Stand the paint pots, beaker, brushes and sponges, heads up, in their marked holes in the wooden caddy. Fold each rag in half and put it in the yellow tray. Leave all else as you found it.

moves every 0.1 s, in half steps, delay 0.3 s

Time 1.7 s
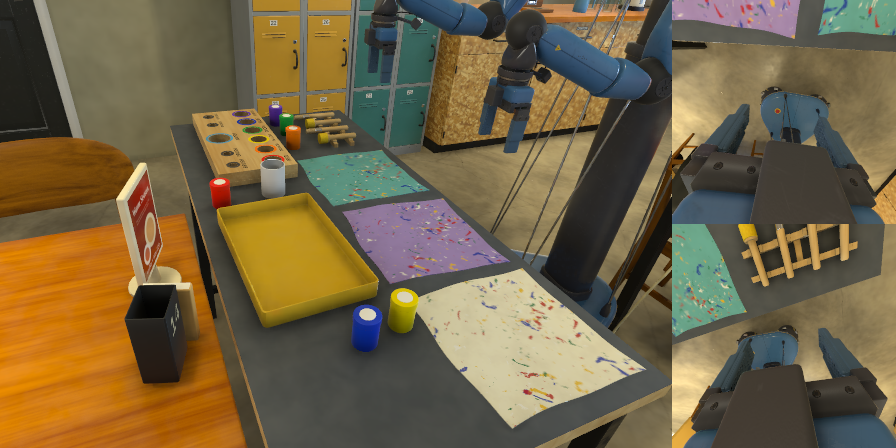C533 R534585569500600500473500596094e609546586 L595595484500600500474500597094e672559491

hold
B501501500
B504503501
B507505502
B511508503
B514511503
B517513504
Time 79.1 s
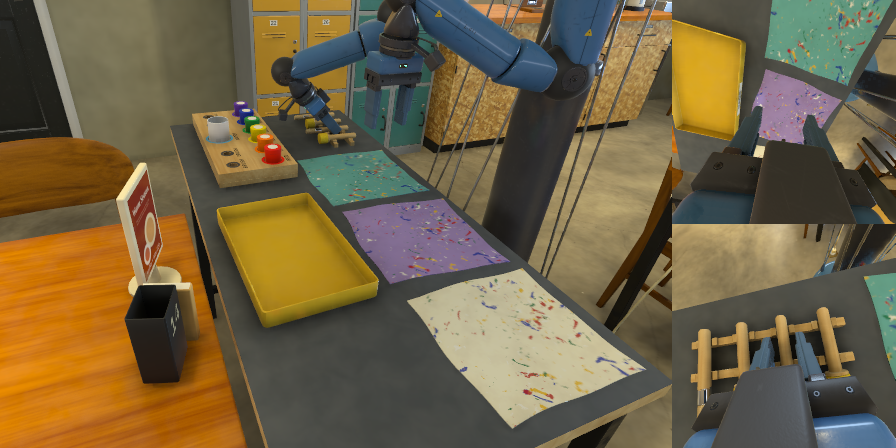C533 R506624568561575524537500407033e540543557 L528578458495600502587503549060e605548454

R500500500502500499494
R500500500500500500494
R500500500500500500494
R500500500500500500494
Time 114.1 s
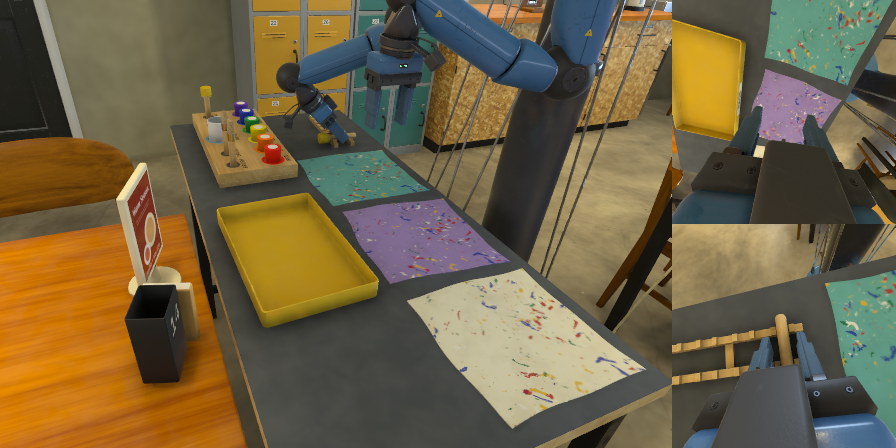C533 R511625554561575524536500407032e545544554 L528578458495600502587503549060e605548454

hold
R502500499500500500494
hold
R501500502500500500495
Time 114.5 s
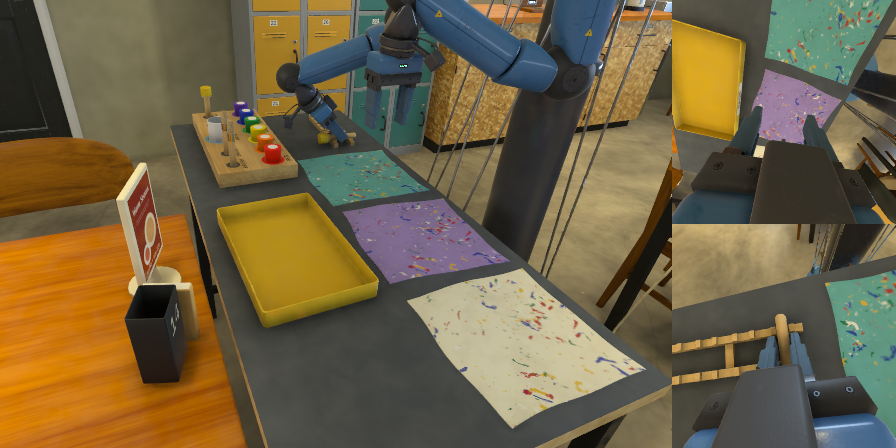C533 R511625554561575524536500407020e545544554 L528578458495600502587503549060e605548454

hold
R500498500500500500495
hold
R500500500
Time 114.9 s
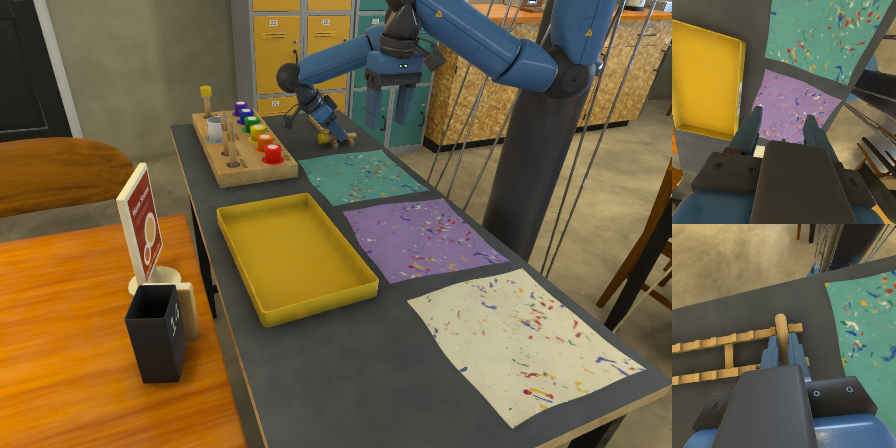C533 R511625554561575524536500407014e545544554 L528578458495600502587503549060e605548454

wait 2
R500488500
R497478499499500503500
R484470500498500508500
R468464500494502515500
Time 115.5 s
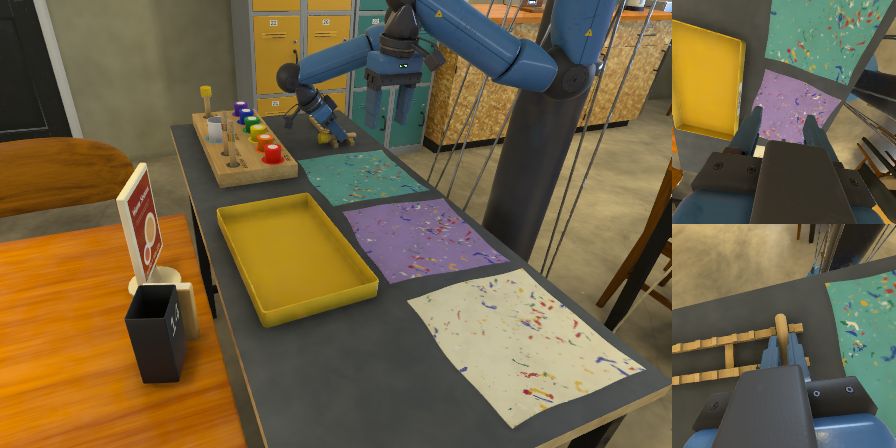C533 R511624554561575524536500407014e545544554 L528578458495600502587503549060e605548454

R451462498492502523500
R439460498492502530500
R435460498492502530500
R435460498490502531500
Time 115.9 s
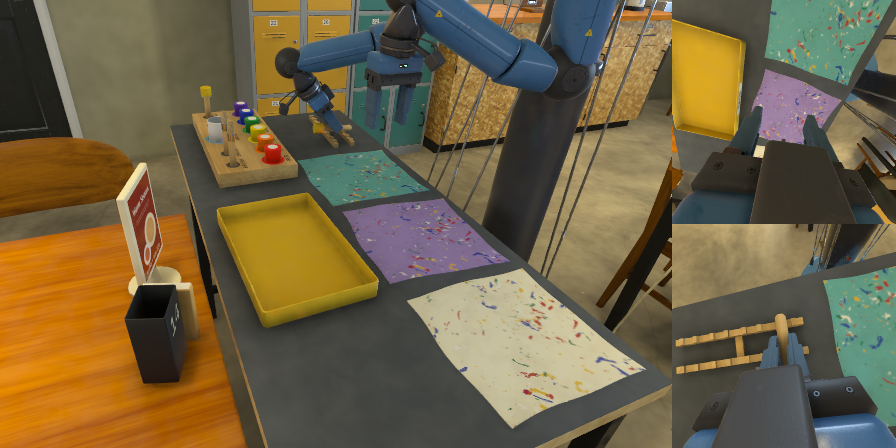C533 R505617554554581521535500406014e548545555 L528578458495600502587503549060e605548454

R432460497491502533500
R433462499491504533500
R433466499491504533500
R433468499491502533500
